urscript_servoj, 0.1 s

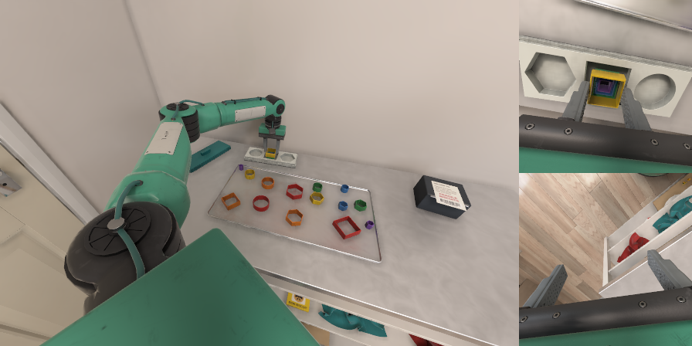R joints 145 80 -124 117 -73 104 -144, 430 -444 265, 0 0 -100, 0 100 0, 110. L joints 87 61 -94 67 91 -84 38, 650 578 51, 0 0 -100, -55 84 0, 43. Torso joints 554. Base. Head 48 41. Camera 111 63 553, 51 56 -66, 74 -67 0
servoj([2.5346, 1.3964, -2.1649, 2.0424, -1.2707, 1.8203, -2.5055]) # right
rq_move(0) # right
servoj([1.5186, 1.0709, -1.6340, 1.1625, 1.5895, -1.4616, 0.6698]) # left
rq_move(155) # left
set_torso([0.554])
set_base([0.000, 0.000, 0.0000])
set_head([0.8362, 0.7120])

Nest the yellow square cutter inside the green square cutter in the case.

servoj([1.5084, 1.0702, -1.6334, 1.1608, 1.5884, -1.4527, 0.6689]) # left
rq_move(162) # left
set_base([0.000, 0.000, -0.0004])
set_head([0.8348, 0.7119])
